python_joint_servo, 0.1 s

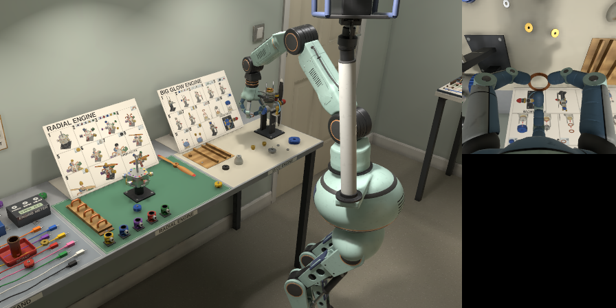R joints 28 34 87 5 52 -72, 486 -258 939, 1 0 -100, 74 67 1, 32, tips 0 -24 133, 21 12 132, -21 11 133. Torso joints 268. Base. Camera -357 1651 1871, 39 -79 -48, -89 -45 2
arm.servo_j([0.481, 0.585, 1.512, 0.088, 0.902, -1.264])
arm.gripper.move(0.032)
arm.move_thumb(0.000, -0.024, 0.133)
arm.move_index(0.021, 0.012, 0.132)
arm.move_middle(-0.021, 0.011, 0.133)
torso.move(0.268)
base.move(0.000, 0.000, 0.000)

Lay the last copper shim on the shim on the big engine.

arm.servo_j([0.487, 0.517, 1.460, 0.082, 1.028, -1.259])
arm.gripper.move(0.017)
arm.move_thumb(0.000, -0.020, 0.131)
arm.move_index(0.017, 0.009, 0.130)
arm.move_middle(-0.016, 0.008, 0.130)
